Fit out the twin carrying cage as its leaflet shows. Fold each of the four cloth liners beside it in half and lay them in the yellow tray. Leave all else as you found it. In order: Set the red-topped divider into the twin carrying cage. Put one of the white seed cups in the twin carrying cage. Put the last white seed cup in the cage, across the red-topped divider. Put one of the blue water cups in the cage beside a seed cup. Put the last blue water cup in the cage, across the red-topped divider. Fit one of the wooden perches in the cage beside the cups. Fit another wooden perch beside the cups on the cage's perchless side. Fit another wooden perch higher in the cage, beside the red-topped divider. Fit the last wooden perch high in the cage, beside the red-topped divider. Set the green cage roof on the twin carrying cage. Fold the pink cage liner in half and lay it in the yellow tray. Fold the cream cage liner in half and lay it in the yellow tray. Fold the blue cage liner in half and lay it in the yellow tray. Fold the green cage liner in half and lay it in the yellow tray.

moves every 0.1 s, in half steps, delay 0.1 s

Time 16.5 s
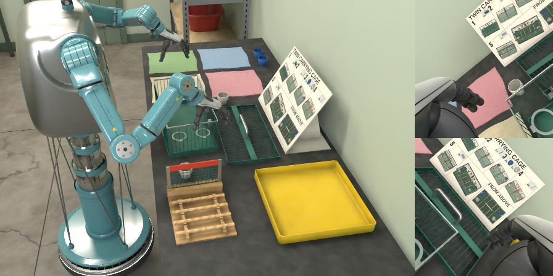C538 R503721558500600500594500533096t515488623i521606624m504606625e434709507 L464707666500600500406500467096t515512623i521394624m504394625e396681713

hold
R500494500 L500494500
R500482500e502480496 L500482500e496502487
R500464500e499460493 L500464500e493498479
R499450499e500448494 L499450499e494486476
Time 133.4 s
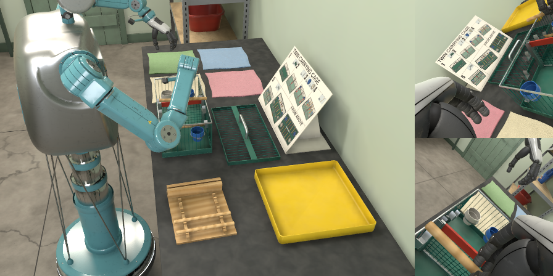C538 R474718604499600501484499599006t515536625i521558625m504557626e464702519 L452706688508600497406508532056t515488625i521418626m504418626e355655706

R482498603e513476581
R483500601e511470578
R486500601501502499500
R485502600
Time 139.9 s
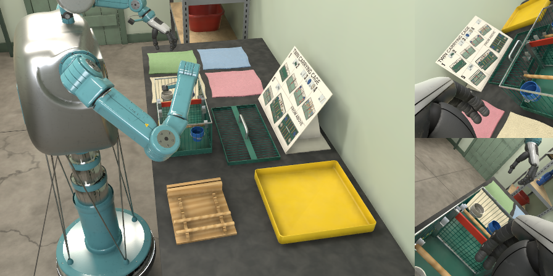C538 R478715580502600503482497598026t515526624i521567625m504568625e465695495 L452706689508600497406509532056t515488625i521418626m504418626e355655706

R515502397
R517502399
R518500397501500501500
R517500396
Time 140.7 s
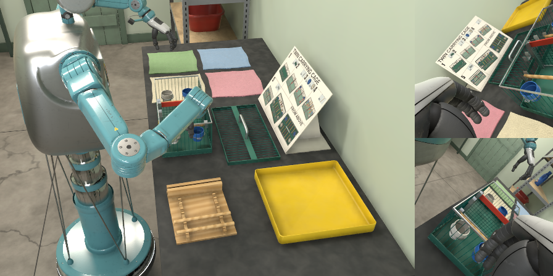C538 R485716534500600505481495598026t515526624i521567625m504568625e445674457 L452706689508600497406509532056t515488625i521418626m504418626e355655706

R517514399499500501500
R515522400
R517530401
R515536403500498500500
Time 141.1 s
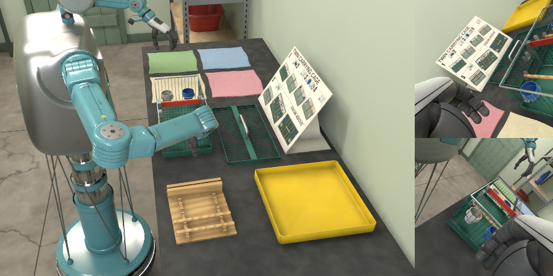C538 R489719515500600505481495598026t515526624i521567625m504568625e440661451 L452706689508600497406509532056t515488625i521418626m504418626e355655706

R514546407
R514552410
R512556414
R511560415
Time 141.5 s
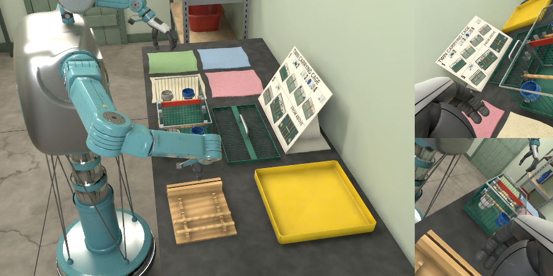C538 R492730494500600506480494598026t515526624i521567625m504568625e440654450 L452706689508600497406509532056t515488625i521418626m504418626e355655706

R511562421
R510564432e500572511
R507564458e504564516
R505560482
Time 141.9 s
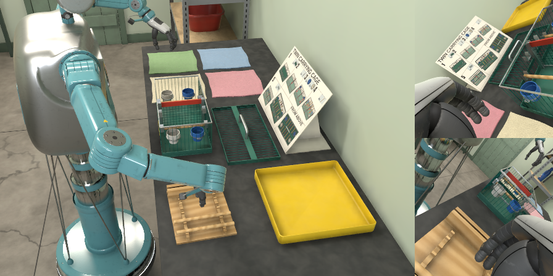C538 R494743480499600506480494598026t515526624i521567625m504568625e439669452 L452706688508600497406509532056t515488625i521418626m504418626e355655706

R502548496
R500532500
hold
R500504500
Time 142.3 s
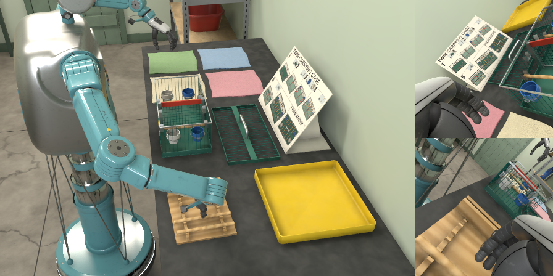C538 R494751479499600506480494598026t515526624i521567625m504568625e440675454 L452706689508600497406509532056t515488625i521418626m504418626e355655706

R500500500
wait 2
R500506500
R500514500
R501526501
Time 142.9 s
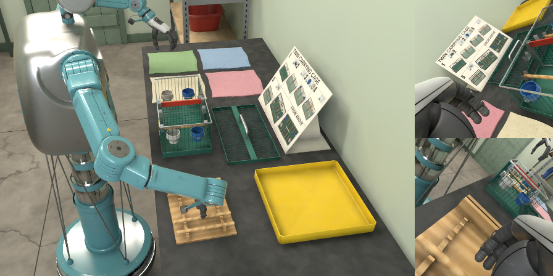C538 R494752479499600505480495598026t515526624i521567625m504568625e440676454 L452706689508600497406509532056t515488625i521418626m504418626e355655706

R501532501499500501500
R501528501
R500520500
R501510499
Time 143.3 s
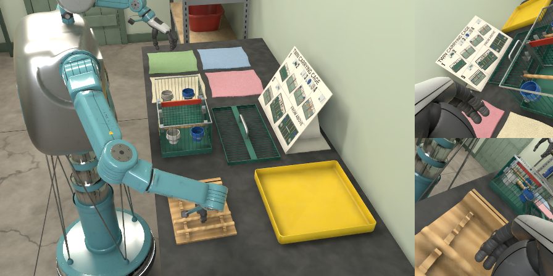C538 R494757479499600505480495598026t515526624i521567625m504568625e441681457 L452706689508600497406508532056t515488625i521418626m504418626e355655706

hold
hold
hold
Rt501504500i500496500m500495500
hold
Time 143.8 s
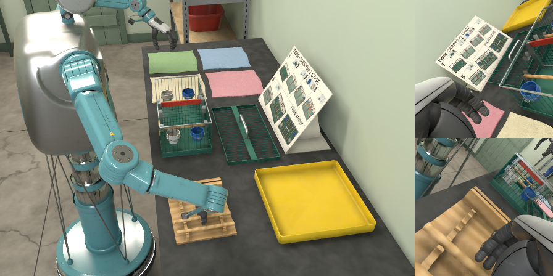C538 R495758479499600505480495598025t515527624i521567625m504567625e441681457 L452706689508600497406508532056t515488625i521418626m504418626e355655706

Ri500495500m500495500
Rt500503501i500495500m500495500
Ri500495500m500495500
Rt500503500i500495500m500495500
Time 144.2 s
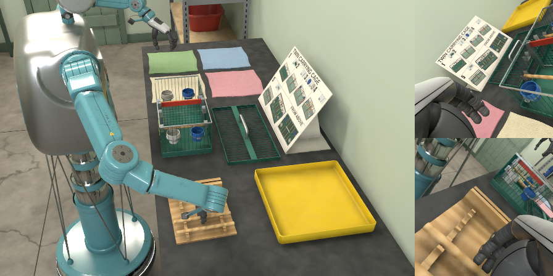C538 R495758479499600505480495598014t515531625i521560625m504560625e441681457 L452706689508600497406508532056t515488625i521418626m504418626e355655706

Rt500505500i500495500m500495500
Rt500505500i500495500m500495500
Rt500501500i500499500m501499500
Rt500507497i500495498m501497498
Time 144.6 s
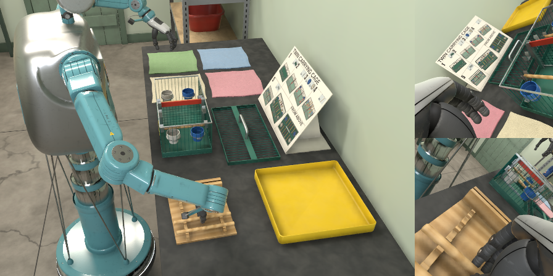C538 R495758479499600505480495598009t515533625i521557626m504557626e441681457 L452706689508600497406509532056t515488625i521418626m504418626e355655706

Rt501514495i499491496m501495497
Rt502518493i499488495m500493496
hold
Rt502518494m500493497
R500500500
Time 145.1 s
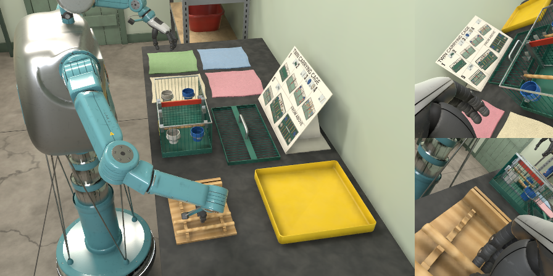C538 R495758479499600505480495598007t515535624i521556625m504557625e441681457 L452706689508600497406508532056t515488625i521418626m504418626e355655706

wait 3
Re496512504
Re490522507
Re490526510
Re490526510
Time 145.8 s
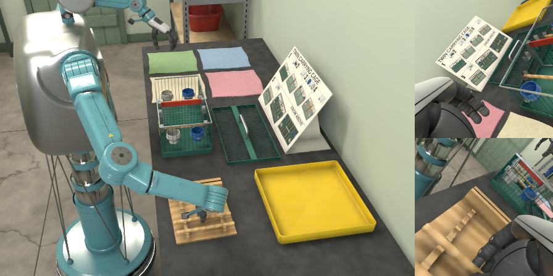C538 R495758479499600505480495598007t515535624i521556625m504557625e439685458 L452706689508600497406508532056t515488625i521418626m504418626e355655706

R500492500
R500482500e492504497
R500462503
R500446506
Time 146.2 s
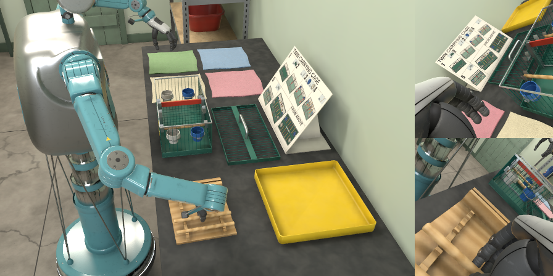C538 R494755479499600505480495598007t515535624i521556625m504556625e437686458 L452706689508600497406508532056t515488625i521418626m504418626e355655706

R501426510
R500410517
R499402523
R498402527
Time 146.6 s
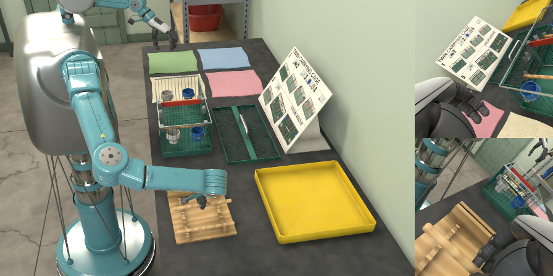C538 R495742481499600504480496598007t515535624i521556625m504556625e436679454 L452706688508600497406509532056t515488625i521418626m504418626e355655706

R496410542
R493422559499500501500
R488444577497502500500e503476494
R486464590496502498500e509476497
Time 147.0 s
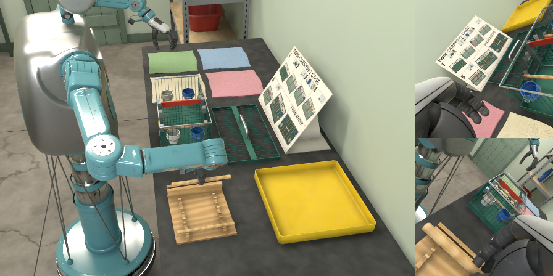C538 R494723490499600504480496598007t515535624i521556625m504556625e435670450 L452706689508600497406508532056t515488625i521418626m504418626e355655706

R485484600496502498500
R485494603497500500500
R483500601497500500500
R486502601496502498500
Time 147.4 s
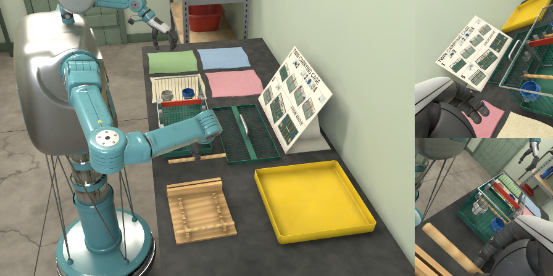C538 R490718512499600499481501598007t515535624i521556625m504556625e440666452 L452706689508600497406508532056t515488625i521418626m504418626e355655706

R486502604496502498500
R486500604496502498500
R483498604496500498500
R483498604496500498500
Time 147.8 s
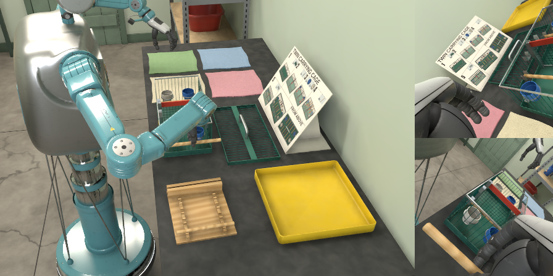C538 R486718534500600495482505598007t515535624i521556625m504556625e449681462 L452706689508600497406508532056t515488625i521418626m504418626e355655706

R485500603494502500500
R485500603494502500500
R485500603496500498500
R483500601496500498500
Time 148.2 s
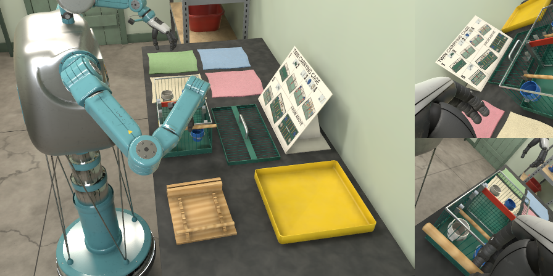C538 R483718555501600491483509598007t515535624i521556625m504556625e460691479 L452706689508600497406508532056t515488625i521418626m504418626e355655706

R483500601496502498500
R483500604496502498500e539510593
R483500604496502498500e534504597
R483498601496500498500e529504600
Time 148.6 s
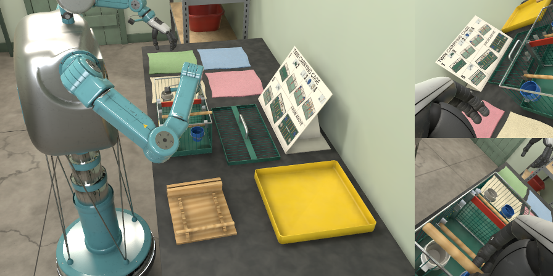C538 R479718577502599487484513598007t515535624i521556625m504556625e468694499 L452706689508600497406508532056t515488625i521418626m504418626e355655706

R483500601496500498500
R483500601494502500500
R485500603494502500500
R483498601496500498500
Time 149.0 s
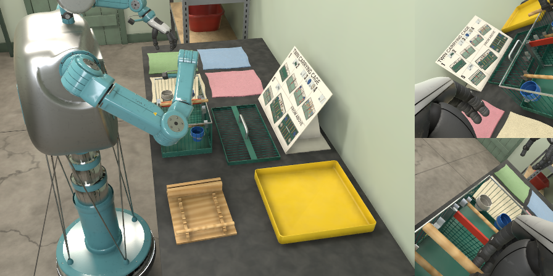C538 R476718598502598482485518597007t515535624i521556625m504556625e471693521 L452706689508600497406508532056t515488625i521418626m504418626e355655706

R483500601496500498500
R485500600496502498500
R486512585497502497500
R490524565497500497500
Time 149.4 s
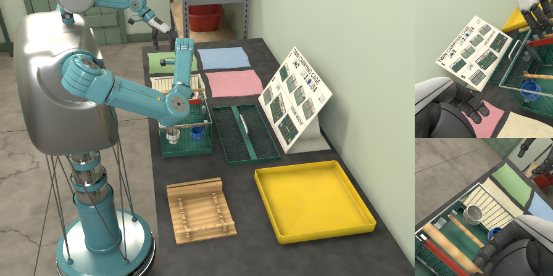C538 R472718619502598478485522597007t515535624i521556625m504556625e470689541 L452706689508600497406508532056t515488625i521418626m504418626e355655706

R495530535
R498526513
R500518500
hold
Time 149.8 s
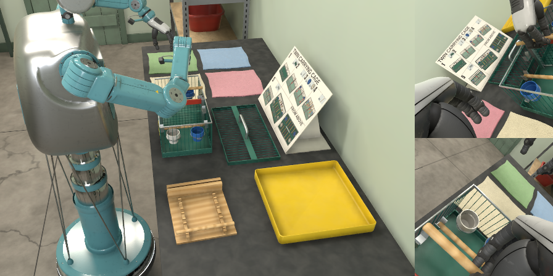C538 R471724625503597477485523596007t515535624i521556625m504556625e468690545 L452706689508600497406508532056t515488625i521418626m504418626e355655706

hold
hold
R499506501
R494516503501498501500
R494530503
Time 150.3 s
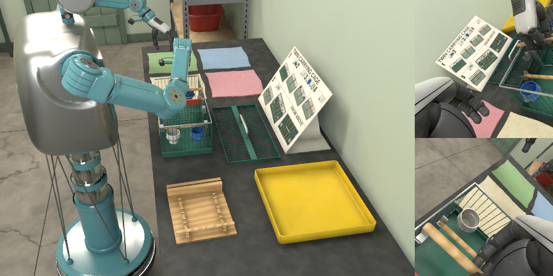C538 R471725626503597478485523596007t515535624i521556625m504556625e467691545 L452706689508600497406508532056t515488625i521418626m504418626e355655706

R499538501
R500536500
R500528500
R500522500
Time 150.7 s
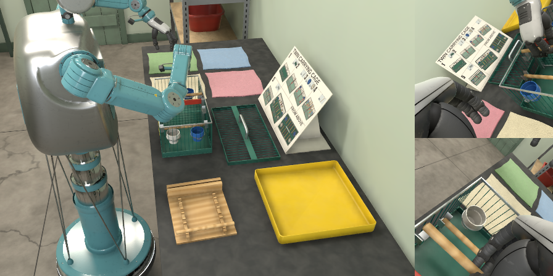C538 R470731626503598478484522596007t515535624i521556625m504556625e466693545 L452706689508600497406508532056t515488625i521418626m504418626e355655706

R500522500
R500520500
R500516500
R500508500
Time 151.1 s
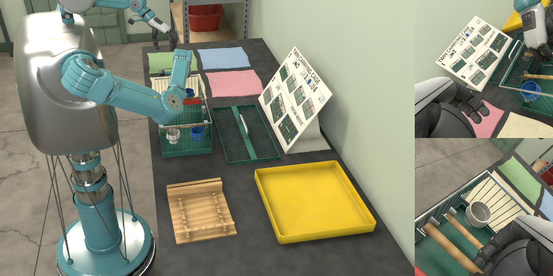C538 R471736626503598478484522596007t515535624i521556625m504556625e464695544 L452706689508600497406508532056t515488625i521418626m504418626e355655706

hold
hold
Rt501509498i500494498m500497499
Rt500501500i500499500m500499500
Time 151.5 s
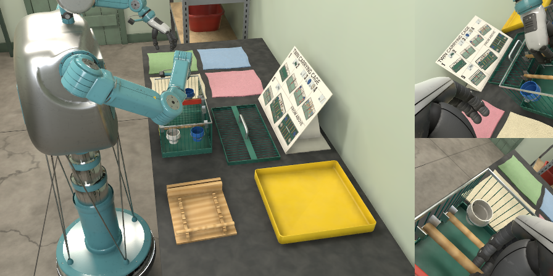C538 R471737626503598478484522596007t515535624i521556625m504556625e464695544 L452706689508600497406508532056t515488625i521418626m504418626e355655706

Rt500499500i500501500m500501500
Rt500499500i500502500m500502500
Rt500499499i500502499m500503499
Rt500498500i500503500m500503500
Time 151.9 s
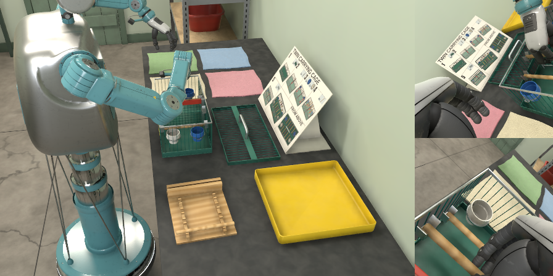C538 R471737626503598478484522596011t515532625i521558625m504558626e464695544 L452706689508600497406508532056t515488625i521418626m504418626e355655706

Rt500496500i500506500m500506500
R500502500t500497500
Rt500499500
hold
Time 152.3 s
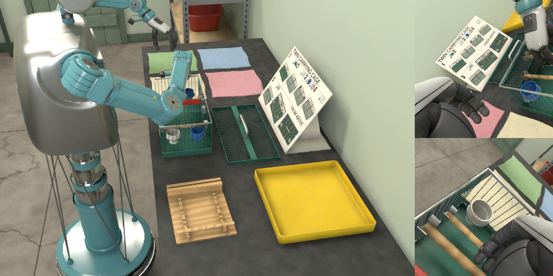C538 R471737626503598478484522596020t515529624i521564625m504564625e464695544 L452706689508600497406508532056t515488625i521418626m504418626e355655706

hold
hold
hold
hold
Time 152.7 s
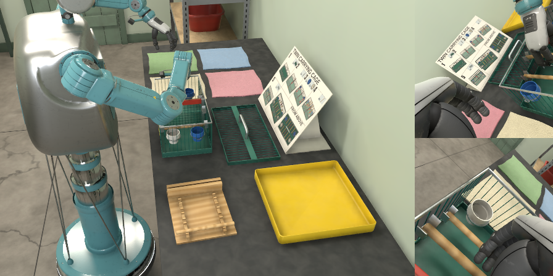C538 R471737626503598478484522596020t515529624i521564625m504565626e464695544 L452706689508600497406508532056t515488625i521418626m504418626e355655706

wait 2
R500490500t500498500i500502500m500501500
R500478500
R501458501i500501500
R500442503
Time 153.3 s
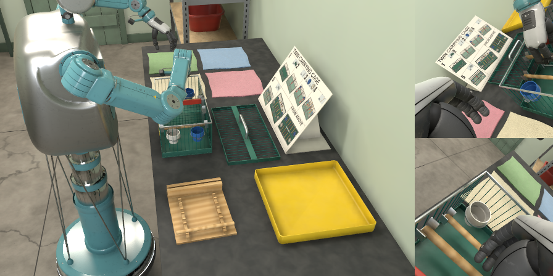C538 R471733626503598478484522596023t515528624i521566625m504565626e465694545 L452706689508600497406508532056t515488625i521418626m504418626e355655706

R499422499
R502414487
R508434451501498501500
R514466415506498503500
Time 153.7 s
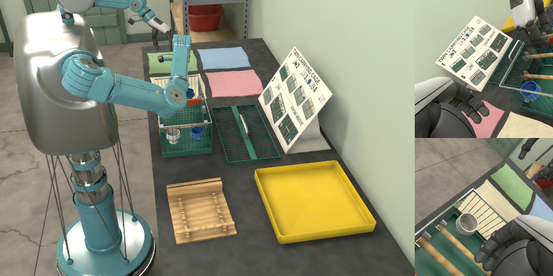C538 R471717622503598479484521596023t515528624i521566625m504565626e469689543 L452706689508600497406509532056t515488625i521418626m504418626e355655706

R515488397507498502500
R514498393507500502500
R514502393507500502500
R517502393506500503500
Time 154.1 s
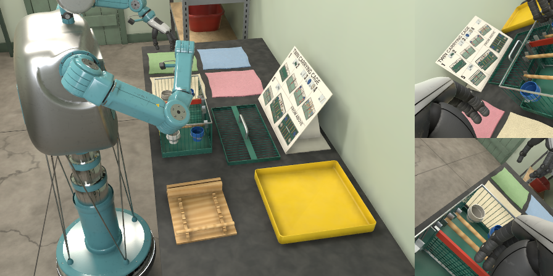C538 R474715601502599485483515597023t515528624i521566625m504565626e471693521 L452706689508600497406509532056t515488625i521418626m504418626e355655706

R517502393506498503500
R517502393506498503500
R515502394507498502500
R515500394506500500500
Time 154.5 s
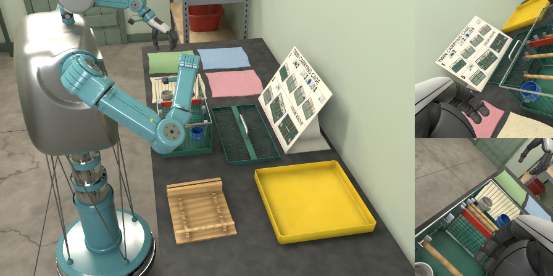C538 R478716581501599489482511598023t515528624i521566625m504565626e469694504 L452706689508600497406509532056t515488625i521418626m504418626e355655706

R514500393506500500500
R517502393506500503500
R517502393506498503500
R515502394507498502500
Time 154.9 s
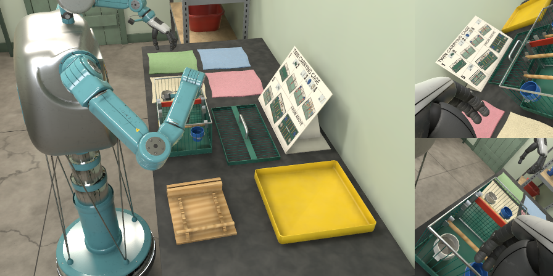C538 R481716556500600495482505598023t515528624i521566625m504565626e458689476 L452706688508600497406509532056t515488625i521418626m504418626e355655706

R515500394507500502500
R515500394507500502500
R517502393506500500500
R517506393504498502500
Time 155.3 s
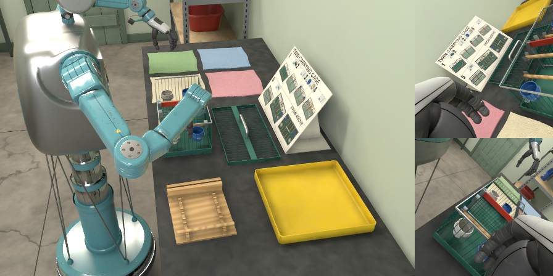C538 R485716534500600501481499598023t515528624i521566625m504565626e446677458 L452706688508600497406509532056t515488625i521418626m504418626e355655706

R515512394504498502500
R514516396504500502500e467392460
R514522399504498502500e492356477
R517528399503498500500
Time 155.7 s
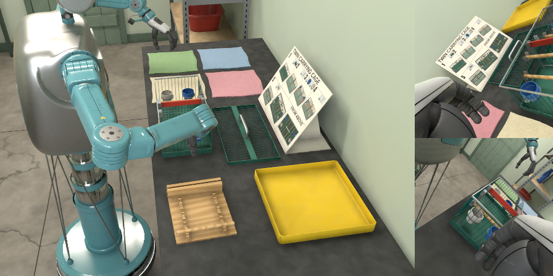C538 R488719512498600504480495598023t515528624i521566625m504566626e440654450 L452706688508600497406509532056t515488625i521418626m504418626e355655706

R520536399
R517540401
R515546406501500501500
R515550408
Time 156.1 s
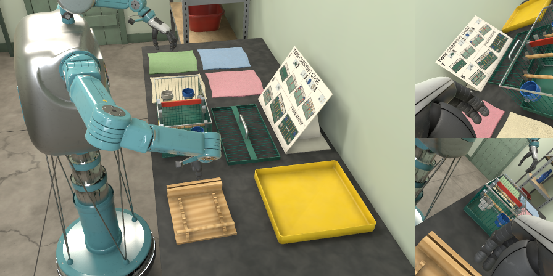C538 R492727492499600506480494598023t515528624i521566625m504566626e440649450 L452706688508600497406509532056t515488625i521418626m504418626e355655706

R516554410
R515556411e491594508
R512560420
R510562435
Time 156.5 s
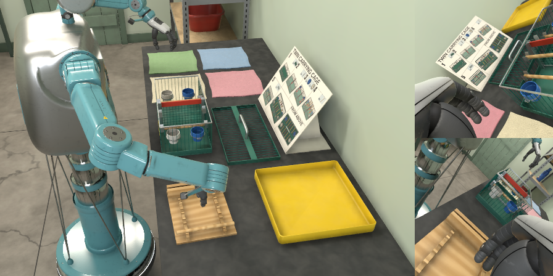C538 R495738473499600506481493598023t515528624i521566625m504565626e439667452 L452706688508600497406509532056t515488625i521418626m504418626e355655706

R507564463
R502560487
R500548500
R501532501
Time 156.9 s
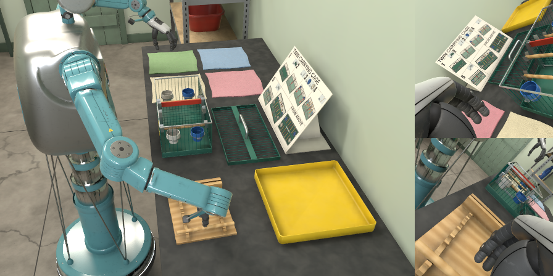C538 R496749468498600506481494598023t515528624i521566625m504566626e442677456 L452706689508600497406508532056t515488625i521418626m504418626e355655706

R501516501
R500506500
hold
hold
hold
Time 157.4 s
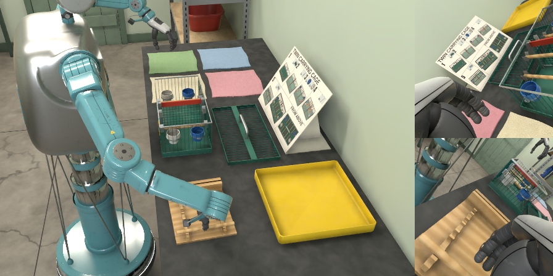C538 R496753468498600506480494598023t515528624i521566625m504566626e443680458 L452706689508600497406509532056t515488625i521418626m504418626e355655706

R501504501
R503510500
R503520500
R501524499499498499500
R501522501
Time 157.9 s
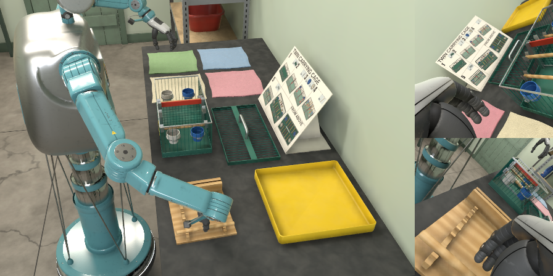C538 R497755468499600506480494598023t515528624i521566625m504566626e444682460 L452706689508600497406508532056t515488625i521418626m504418626e355655706

R501516499
hold
hold
hold
